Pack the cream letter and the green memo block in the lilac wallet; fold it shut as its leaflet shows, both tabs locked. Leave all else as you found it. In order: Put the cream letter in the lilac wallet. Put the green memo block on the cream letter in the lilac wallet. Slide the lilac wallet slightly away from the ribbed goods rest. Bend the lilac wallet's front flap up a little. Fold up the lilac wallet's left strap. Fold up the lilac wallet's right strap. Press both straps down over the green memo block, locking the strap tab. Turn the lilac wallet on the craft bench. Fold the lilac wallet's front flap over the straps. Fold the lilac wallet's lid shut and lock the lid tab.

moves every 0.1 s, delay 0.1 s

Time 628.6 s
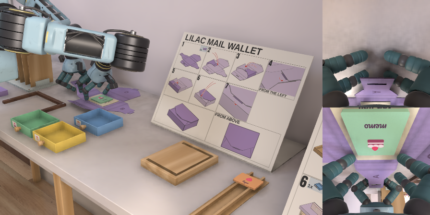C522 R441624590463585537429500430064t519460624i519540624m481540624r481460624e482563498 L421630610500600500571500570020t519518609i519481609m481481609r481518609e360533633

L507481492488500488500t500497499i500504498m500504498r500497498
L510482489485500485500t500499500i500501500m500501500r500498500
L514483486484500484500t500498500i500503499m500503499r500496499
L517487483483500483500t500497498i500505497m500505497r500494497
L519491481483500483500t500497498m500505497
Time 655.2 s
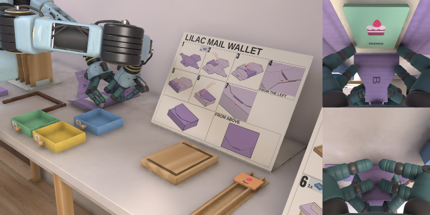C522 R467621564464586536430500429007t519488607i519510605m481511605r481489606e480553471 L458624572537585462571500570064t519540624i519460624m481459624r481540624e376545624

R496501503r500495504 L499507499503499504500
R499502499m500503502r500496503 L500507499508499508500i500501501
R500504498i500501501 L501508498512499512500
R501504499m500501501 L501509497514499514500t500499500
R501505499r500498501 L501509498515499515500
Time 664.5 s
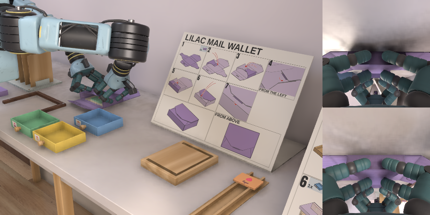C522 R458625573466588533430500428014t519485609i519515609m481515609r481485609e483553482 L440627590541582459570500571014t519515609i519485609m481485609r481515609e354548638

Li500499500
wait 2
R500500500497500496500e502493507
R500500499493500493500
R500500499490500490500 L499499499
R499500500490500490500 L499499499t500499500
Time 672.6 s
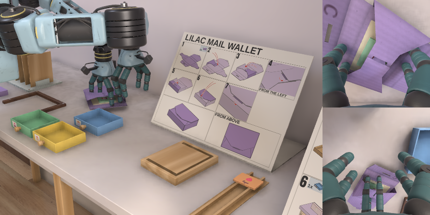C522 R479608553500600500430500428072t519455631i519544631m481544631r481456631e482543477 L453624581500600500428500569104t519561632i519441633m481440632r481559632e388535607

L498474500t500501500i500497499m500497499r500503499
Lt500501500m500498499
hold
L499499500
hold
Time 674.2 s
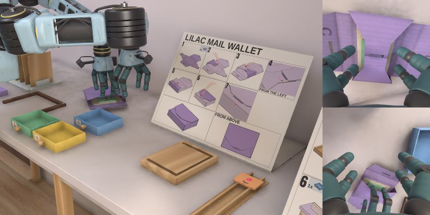C522 R479608553500600500430500428072t519455631i519544631m481544631r481456631e482543477 L452622582500600500465500594057t519535619i519462623m481463622r481537622e387536609

L498509500500507500500t500499498i500504495m500503496r500497496
L499508500t500498499i500504499m500504499r500496499
L499506500t500499499i500504496m500503497r500497497
L499505500t500497499i500502499m500503499r500497499
Lt500495498i500506498m500506498r500494498
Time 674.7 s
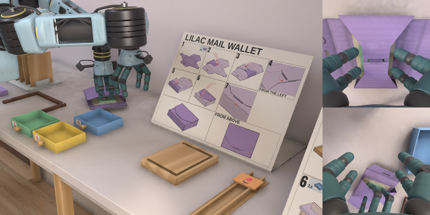C522 R479608553500600500430500428072t519455631i519544631m481544631r481456631e482543477 L452625582500600500471500596049t519533616i519467617m481467617r481533617e387538609

L499502500t500501500i500500499m500500499r500500499
Lt500502500
Lt500497496i500503495m500503495r500497495
hold
Li500504496m500504496r500496496
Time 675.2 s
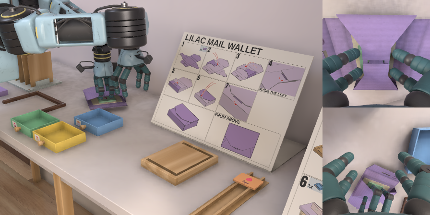C522 R479608553500600500430500428072t519455631i519544631m481544631r481456631e482543477 L452626582500600500471500596041t519528613i519471614m481471613r481529614e388539609

Lt500498500i500503499m500503499r500497499
Lt500497500i500505499m500505499r500495499
Lt500495499i500507498m500508498r500492498
L498499500500496500500t500496498
L498500500500490500500m500507497r500493497
L498500500500484500500t500500499i500500499m500502498r500497498
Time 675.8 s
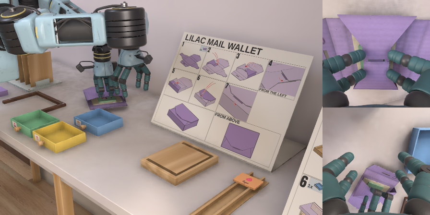C522 R479608553500600500430500428072t519455631i519544631m481544631r481456631e482543477 L452625582500600500467500594028t519523610i519478611m481478611r481522611e388538609

L499500500500481500500t500504501i500495501m500495500r500505500
L499500500500480500500m500494501r500506501
L499500500500486500500t500504501i500496501m500494501r500505501
Lm500495501r500502500
hold
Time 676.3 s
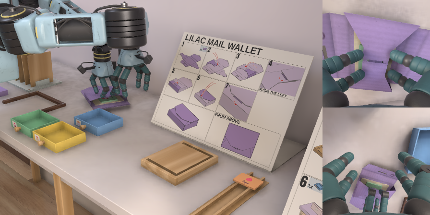C522 R479608553500600500430500428072t519455631i519544631m481544631r481456631e482543477 L452626582500600500447500585037t519527611i519474611m481474611r481527611e388538608

Lt500499500
Lt500499500m500496501
L499500500500496500500t500500499
L499500500500491500500t500500499
L499500500500486500500m500496501
L499500500500483500500t500501500
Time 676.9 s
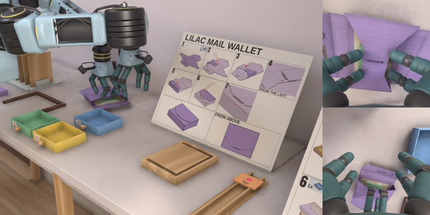C522 R479608553500600500430500428072t519455631i519544631m481544631r481456631e482543477 L452626582500600500440500580037t519526611i519474611m481473611r481527611e388537608

L499500500500485500500t500501501
Lt500502502i500498501m500495502r500501501
Lt500509507i500493506m500488507r500507506
Li500493505m500487507
Lt500504503m500486507
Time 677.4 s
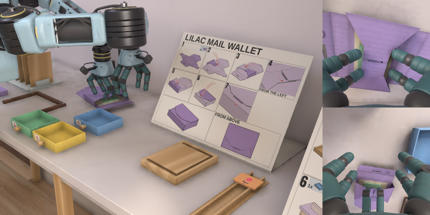C522 R479608553500600500430500428072t519455631i519544631m481544631r481456631e482543477 L452625582500600500430500571049t519534617i519468616m481467616r481532615e388537607

Lm500492503
L498495500m500500499
L498490499m500504498
L498482500
L499476500
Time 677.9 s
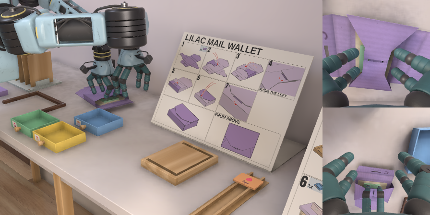C522 R479608553500600500430500428072t519455631i519544631m481544631r481456631e482543477 L452623582500600500430500571051t519534617i519467617m481465618r481534617e388535608

L499478500m500501499
L499485500
hold
hold
hold
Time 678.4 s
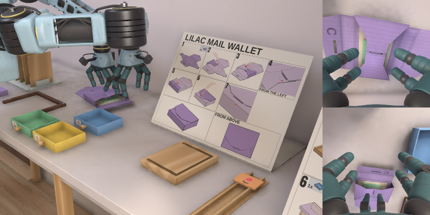C522 R479608553500600500430500428072t519455631i519544631m481544631r481456631e482543477 L452617582500600500430500571051t519534617i519467617m481466617r481534617e386532608

R497501500500501500500 L496500502500508500500
R496503501501502500500 L493500505500516499500
R495506501501503501500 L492500507500522499500
R494508502501503501500 L492499508500524500500
R493510502501504501500 L492499507500525500500
R493511502501503501500 L492499508500525500500t500505506i500493508m500493508r500507508
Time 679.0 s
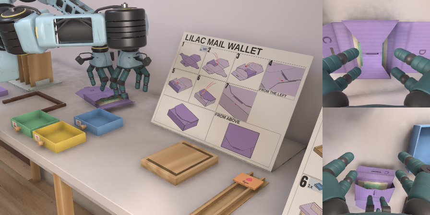C522 R478610553499600501428500431072t519455631i519544631m481544631r481456631e482544477 L450618584500600500450500586051t519534617i519467617m481466617r481534617e384533611

R493511502501504501500 L492499508500525500500t500507512i500494512m500493512r500507512
R493511502502503501500 L492499508500524500500t500505510i500492511m500492511r500508511
R494511502502503501500 L492500508500524500500t500504506r500504506
R494511502502503501500 L493500508500524500500
R495511502501504501500 L494500508500525500500
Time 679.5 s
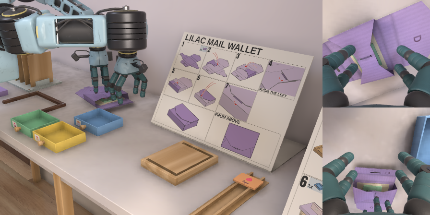C522 R475615554497600503425500434072t519455631i519544631m481544631r481456631e482546477 L448618588500600499483501599068t519542629i519457629m481457629r481543629e381533616

R496511501501504501500 L494499508500525500500
R497512501501503501500 L494499508500524500500
R497512501502503501500 L494499508500524500500
R497511500501503501500 L494499508501524500500
R498509500501504501500 L495499508501524500500
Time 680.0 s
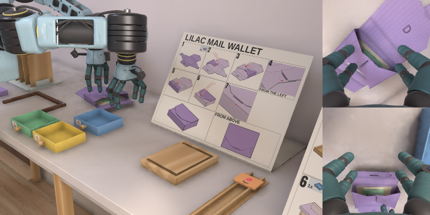C522 R474620555496600505421500438072t519455631i519544631m481544631r481456631e482547478 L446617591500600499519501598070t519543629i519457629m481457629r481543629e379534619

R498507500501504501500 L495499508500525500500
R498505500 L495500508500525500500
R498503500501502500500 L495500508500525500500
L496500507500524500500
L496499507500524500500
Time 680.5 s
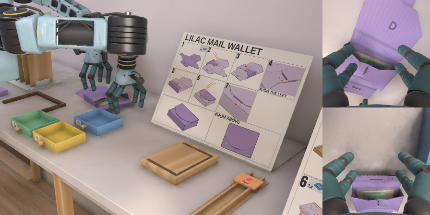C522 R474623555495600507419500442072t519455631i519544631m481544631r481456631e482548477 L444617594500600500553500585070t519543629i519457629m481457629r481543629e377535621

L497499507500524500500
L497499507500524500500
L498500506500523500500
L499500504500516499500
L499500501500509499500
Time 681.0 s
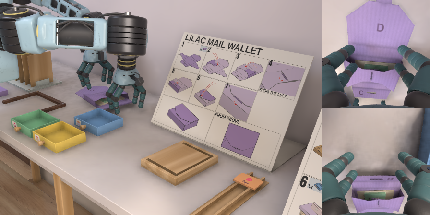C522 R474623555495600507419500442072t519455631i519544631m481544631r481456631e482548477 L443617597499600500579501562070t519543629i519457629m481457629r481543629e376537623

L499499500
hold
hold
hold
R499502500 L500518498
R498505500 L501533497
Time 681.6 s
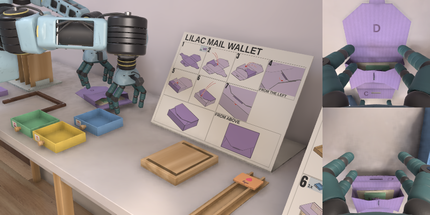C522 R474623555495600507419500442072t519455631i519544631m481544631r481456631e482548477 L444617597500600500581500558070t519543629i519457629m481457629r481543629e376537623

R498508500 L501533497
R498508501 L500519498500500500500
R496504503501500501500
R494500506502500501500
R492497510503500502500t500501500
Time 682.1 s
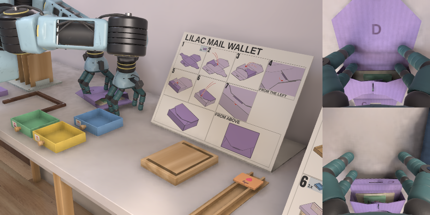C522 R473625555495600507419500442073t519455631i519544631m481544631r481456631e482549478 L444626597500600500581500558070t519543629i519457629m481457629r481543629e378542622

R491495513504500503500
R489496515
R488499516t500499500i500501500m500501500r500499500e503498514
R490499513503500502500e503499509
R493497509505500503500r500499500e501499500
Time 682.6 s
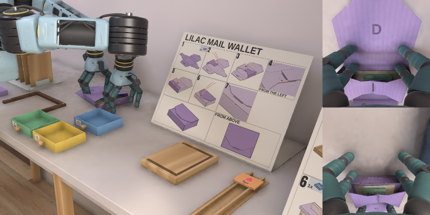C522 R469624561492599511419500442072t519456631i519544631m481544631r481456631e483549482 L444626597500600500581500558070t519543629i519457629m481457629r481543629e378541622

R496494505507500504500m500501500r500499500e499501492
R497493504508500505500t500499500i500502500m500502500r500498500e498501489
R495492507510500507500r500497500e498501488
R492491510512500509500t500497500i500503500m500505500r500495500
R490491514514500510500
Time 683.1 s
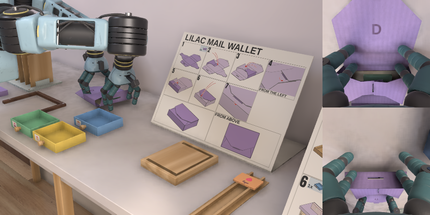C522 R468622563485596522419500442075t519454631i519546631m481545631r481455631e482549478 L444626597500600500581500558070t519543629i519457629m481457629r481543629e378542622

R488493515514500510500t500495500i500505500m500508499r500492500
R487496517514500510500m500507499r500493500
R487499518513500509500t500494500i500506500m500508499r500491499
R488501517t500496500m500503500r500493499
R489502514503500502500m500500501
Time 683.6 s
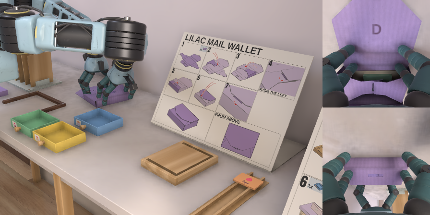C522 R462620571472587540419500442088t519447631i519552631m481555630r481445631e482552475 L444626597500600500581500558070t519543629i519457629m481457629r481543629e378542622

R491502510r500497500
R494503507498500499500r500499500
R496503505497500498500
R497503504r500502501 Lt500500501i500500501
Rm500498500r500503501
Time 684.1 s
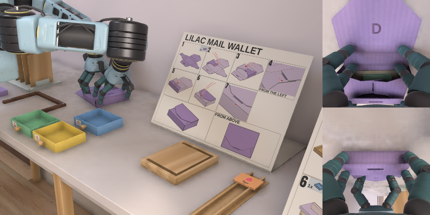C522 R460621574472588539419500442091t519446631i519554631m481555631r481441630e483552480 L444626597500600500581500558070t519543629i519457629m481456629r481543629e378542622

R498501502499501499500r500504501 Lm500501500
Rm500498500
Rt500502500i500496500m500495501r500505501
Rt500500499i500500499m500499500r500504500
Rt500499500i500501500
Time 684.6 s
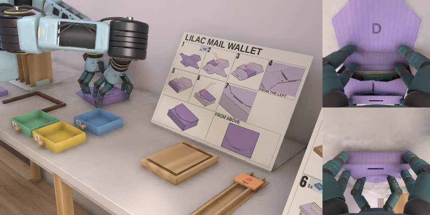C522 R460621575473588538418500442090t519447631i519553631m481553631r481444631e483552481 L444626597500600500581500558071t519543630i519457630m481457629r481543629e378542622

R499500501500500500500t500499500i500501500r500503500 Lt499500500
L498502501
L498496501i500501500
L494491506t500500499
L486488517500500500500
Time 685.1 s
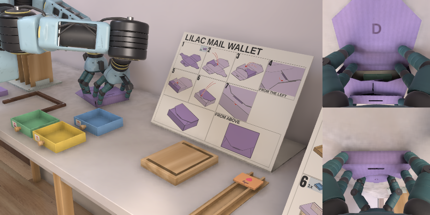C522 R460621575472588538418500442092t519446631i519554631m481554631r481446631e483552481 L444625597500600500581500558070t518543629i519457630m481457629r481543629e377541622

L477488529t501495493i500508489m500508489r500492489
L471492538t500485483i500515483m500515483r500485483
L469495542501500501500t500486484i500513484e470492521
L469498542t499496496i500500499m500500499r500500499e470493519
L471502539t500499500i500504498m500504498r500496498e472495516
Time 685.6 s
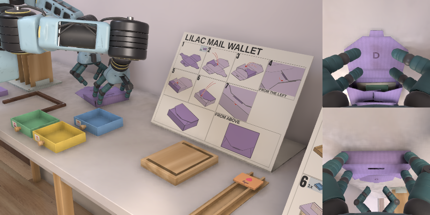C522 R460621575473588538418500442092t519446631i519554631m481554631r481446631e483552480 L433622612500600501581500558043t519529614i519470615m481470615r481530615e366537631

L476508530501500501500t500499499i500501498m500501498r500499498
Rm500500501 L483511521t500497497i500504497m500504497r500496497
L491509510501500501500t500496498i500505498m500505498r500495498
Rm500499501 L496505504t500495497i500507497m500508497r500493497
Rr500500501 Li500507497r500493497
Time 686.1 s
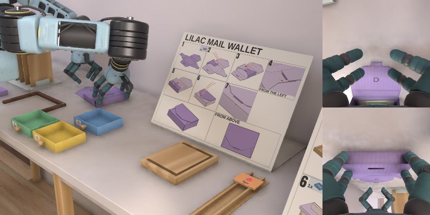C522 R460621575473588538418500442092t519446631i519554631m481554632r481447631e483552480 L427625621499600502581500558034t519525612i519475613m481475613r481525613e360537634

Rm500499500 Lt500502500i500497500m500497500r500503500
Lt500502499i500497498m500496498r500503498
Lt500503500i500496499m500496499r500504499
Lm500498499
hold
L500499499
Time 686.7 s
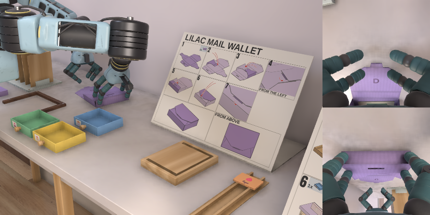C522 R460621575473588538418500442092t519446631i519554631m481554631r481446632e483552480 L427625621498600502581500558037t519527611i519473611m481473611r481527611e360537634

Rr500500499
hold
Rm500500499
hold
hold
L498504500
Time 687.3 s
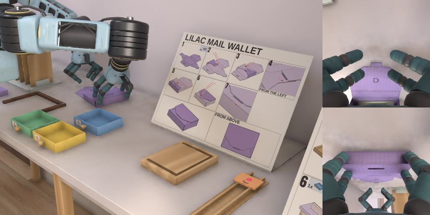C522 R460621575473588538418500442092t519446631i519554631m481554631r481446631e483552480 L427625620498600502581500558037t519527611i519473611m481473611r481527611e360537634

Rm500499500 L498508501
L497511501
L498512501
Rm500499501 L498510500
Rr500500501 L499508500
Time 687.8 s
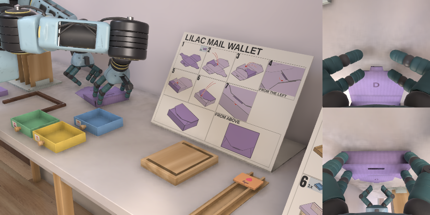C522 R460621575473588538418500442092t519446631i519554631m481554630r481446631e483552480 L427629621498600502581500558037t519527611i519473611m481473611r481527611e361539634

L499506500
L499505499
L500503498
L501502497t500496498i500504498m500504498r500496498
L501502497t500490498i500510498m500510499r500490499
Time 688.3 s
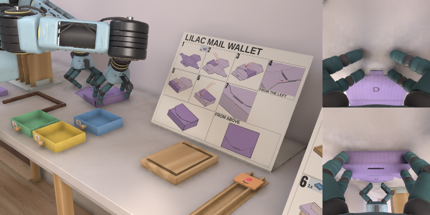C522 R459621575473588538418500442092t519446631i519554631m481554631r481446632e483552480 L427631621499600502581500558037t519527611i519473611m481474610r481526610e361540634

Rm500500501 Lt500490498m500511499r500489499
Rm500501500 Lt500488499i500511499m500512499r500488499
Rm500500499 Lt500498499i500503498m500502499r500498499
Rm500500499r500500499 Lt500498498i500504497m500503497r500497497
Lt500499498i500505497m500505496r500495496
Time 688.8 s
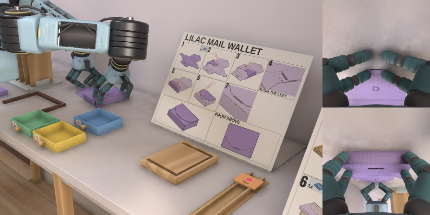C522 R460621575473588538418500442092t519446631i519554631m481554631r481446632e483552480 L427631620499600502581500558013t519515609i519485608m481484609r481516609e362541634

Lt500498498i500505497
Li500503498
Li500501499
Rm500500501
hold
Ri500499500
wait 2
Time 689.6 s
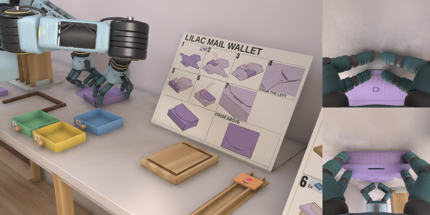C522 R460621575472588538418500442092t519446631i519554631m481554631r481446631e483552480 L427631620498600502581500558007t519513606i519489605m481484608r481516608e362541634

Rm500499500r500500501
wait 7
Rm500500499
Rr500500499
hold
hold
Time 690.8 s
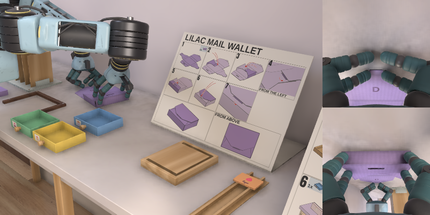C522 R460621575473588538418500442091t519446631i519554631m481554631r481446631e483552480 L427631620498600502581500558007t519513606i519489605m481484608r481516608e362541634

hold
Ri500501500m500500501
hold
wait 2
Rr500499501
hold
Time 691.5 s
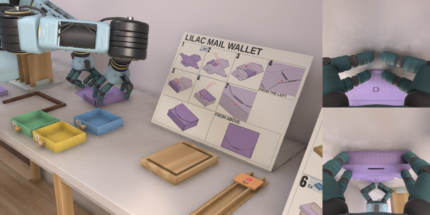C522 R460621575473588538418500442092t519446631i519554631m481554631r481446631e483552480 L427631620498600502581500558007t519513606i519489605m481484608r481516608e362541634

hold
hold
hold
hold
hold
hold
Rm500499500
Rr500500499
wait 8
Rr500500501
hold
Rm500500499
hold
hold
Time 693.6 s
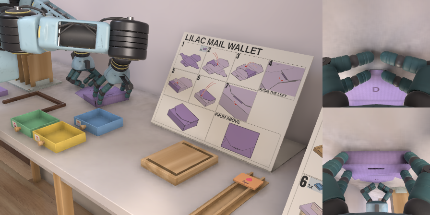C522 R460621575473588538418500442092t519446631i519554631m481554630r481446631e483552480 L427631620498600502581500558007t519513606i519489605m481484608r481516608e362541634

L499496500
Rm500500501 L499492500501500501500
L500487499503500502500
L500484498506500504500
Rr500501499 L501480497508500506500
L502477496510500507500
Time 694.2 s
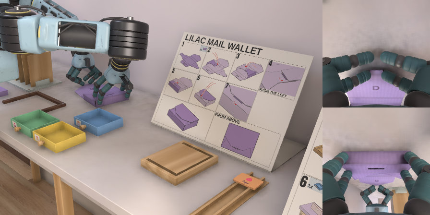C522 R460621575473588538418500442092t519446631i519554631m481554631r481446631e483552480 L428627620495600506581500558007t519513606i519489605m481484608r481516608e364537632

L503475494512500509500
L505473492514500510500
L506473489514500510500
L507472488513500509500
Rr500500501 L509473485512500509500
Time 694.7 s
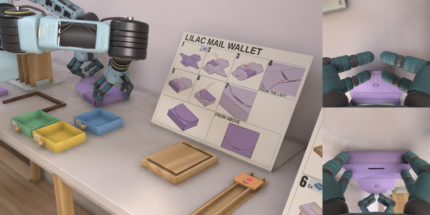C522 R460621575473588538418500442092t519446631i519554631m481554631r481446630e483552480 L429616617483596524581500558007t519513606i519489605m481484608r481516608e373531624

Ri500499500 L510474483512500509500t500498500i500502500m500506497r500494497
L512476481512500508500m500504499r500496499
L513478481511500507500t500499503i500499504m500500503r500500503
L513481479509500506500t500501502i500499503m500499503r500501503
L513483479508500506500t500500502i500498503m500499503r500501503
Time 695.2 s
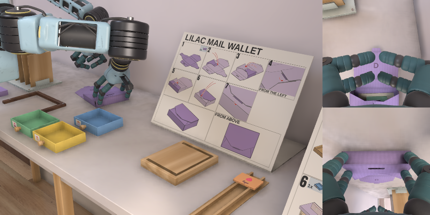C522 R460621575473588538418500442092t519446631i519554631m481554631r481446631e483552481 L434606611472588539581500558005t519511608i519490607m481490607r481510607e383529611

Rm500500499r500499500 L513487479506500504500t500499500i500501500m500501500r500499500
L512490481504500503500t500500501i500500501m500499501r500501501
L508494487t500500501m500500501r500500501
hold
Rm500500501 L500499498
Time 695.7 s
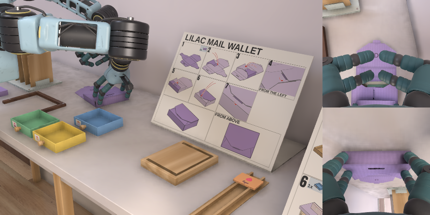C522 R460621575473588538418500442092t519446631i519554631m481554630r481446631e483552481 L439601603467583545581501558006t519512609i519489609m481489609r481511609e389531602

hold
hold
L496504505495500496500t500511500i500488500m500488500r500512500
Rr500500499 L492510511490500492500t500515502i500484502m500484502r500516502
L487517518486500489500
L482523522484500489500
